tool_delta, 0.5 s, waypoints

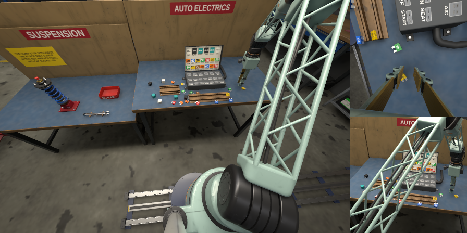R 582 680 845, 9 100 -1, 18 -1 98, 38. Base. Camera 1585, 0 82 57, 100 0 0

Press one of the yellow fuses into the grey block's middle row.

R466474512491494425500
